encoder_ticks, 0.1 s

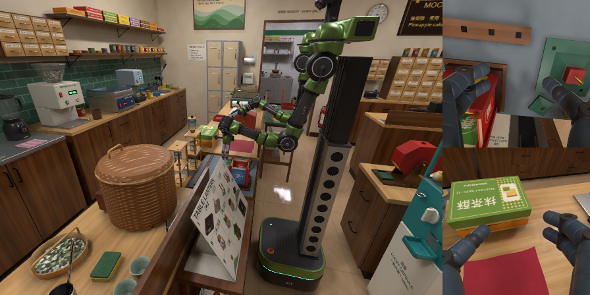R joints 24 -8 118 48 -72 52, 573 -337 1138, 81 -24 -53, -20 -97 14, 65, tips 0 -42 145, 12 41 146, -12 41 146. L joints -4 8 98 39 -98 102, 514 125 1021, 1 2 -100, 1 -100 -2, 66, tips 0 42 146, 12 -41 147, -12 -40 147. Torso joints 818. Base. Camera 298 1261 1611, 20 -88 -42, -97 -22 1
2322,1959,3392,2594,1226,2641,65,0,-42,145,12,41,146,-12,41,146,2003,2134,3161,2491,927,3214,66,0,42,146,12,-41,147,-12,-40,147,818,0,0,2048

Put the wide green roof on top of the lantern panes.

2322,1959,3392,2595,1226,2640,66,0,-42,145,12,41,146,-12,41,146,2002,2143,3091,2495,965,3174,66,0,42,146,12,-41,147,-12,-41,147,818,0,0,2048
